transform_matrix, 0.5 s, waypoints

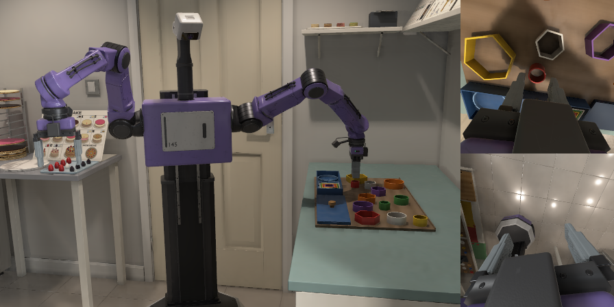R 521 -389 1064, 0 0 -100, 0 -100 0, 94. L 59 701 848, 0 0 -100, 95 -31 0, 43. Camera 1881 -90 1344, -97 14 -20, 14 99 -2
right matrix: 1.000 0.000 0.000 0.521 0.000 -1.000 0.000 -0.389 0.000 0.000 -1.000 1.064; gripper: 0.094
left matrix: 0.309 0.951 -0.003 0.059 0.951 -0.309 0.002 0.701 0.001 -0.004 -1.000 0.848; gripper: 0.043

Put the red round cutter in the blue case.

left matrix: 0.308 0.951 0.006 0.059 0.951 -0.308 0.001 0.701 0.003 0.005 -1.000 0.815
